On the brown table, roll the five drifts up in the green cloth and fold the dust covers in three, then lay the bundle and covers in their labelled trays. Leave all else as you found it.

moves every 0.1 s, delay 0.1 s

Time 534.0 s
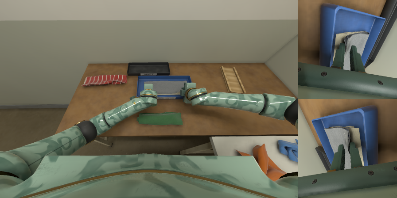C558 R559629352500569572500572431013e618565281 L503630350500569572500428569013e439601276 E500558

R509494495 L491494494497500500500
R510494494498500500500 L490493494497500500500
R510493493497500500506 L490493494497500500505
R507487491497500500500 L492488491
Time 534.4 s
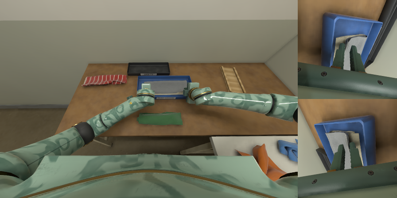C558 R562627350500571570500570429013e621562279 L499627348500571570500430571013e436602275 E500558

R505480489498500500507 L495481489498499500507
R503475487498500500500 L498475487
R500472487498500500508e508484497 L501471486498500501508e511503497
R496471491496500500500 L504470492496500501500
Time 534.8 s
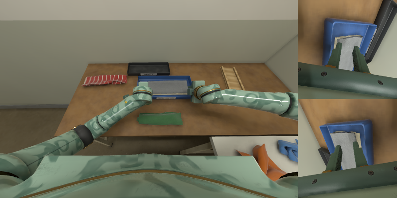C558 R565619345500574567500567426026e626557275 L497620343500574568500432574026e437603272 E500558

R494471496494500500507 L506471499494500500507
R492474500493500500500 L507474502493500500500
R492478501493500500500 L507478503494500500500
R495484501495500500500 L505485502496500500500
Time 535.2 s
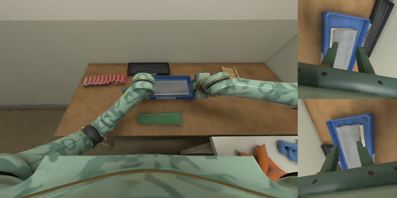C558 R562607342500579561500561421041e626550277 L499607342500579561500439579041e447603273 E500558

R497491500497501500500 L503491501497500500500
R498496500 L502495500
R499498500500500500503 L501498500500499501503
hold
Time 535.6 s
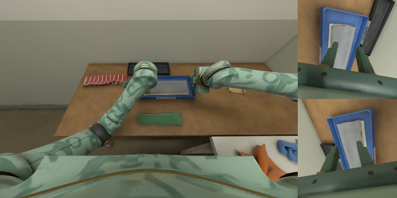C558 R561602342500582557500557418041e625548280 L501603342501582557500443582041e454601274 E500558

hold
hold
L499500500
hold
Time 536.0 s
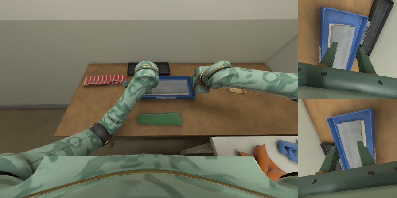C558 R561602342500582557500557418044e625548280 L501603342500582557500443582044e455601274 E500558

hold
hold
B500503500
B501510500
B502521500
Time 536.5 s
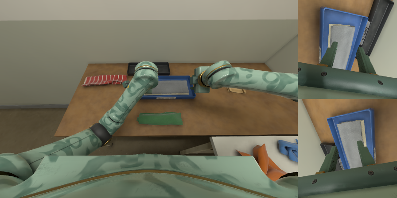C558 R561602342500582557500557418044e625548280 L501603342499582557500443582044e454601274 E500558

B503532500
B504542500
B505550500
B506557500
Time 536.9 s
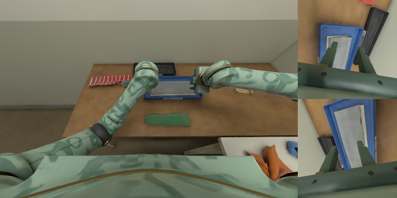C558 R561602342500582557500557418044e625548280 L501603342499582557500443582044e455601274 E500558

B506561499
B506563499
B506563500
B506562500
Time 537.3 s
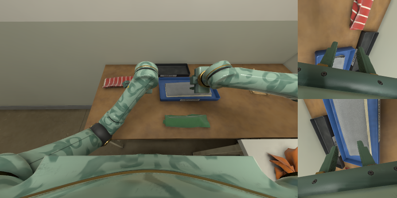C558 R561602342500582557500557418044e625548280 L501603342500582557500443582044e455601274 E500558

B505558500
B505552500
B504545500
B503536500
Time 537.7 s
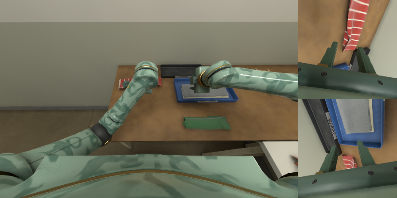C558 R561602342500582557500557418044e626548280 L501603342500582557500443582044e455601274 E500558

B502526500
B502515500
hold
hold
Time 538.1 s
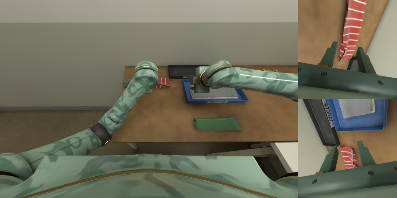C558 R561602342500582557500557418044e626548280 L501603342500582557500443582044e456601274 E500558

hold
hold
hold
hold
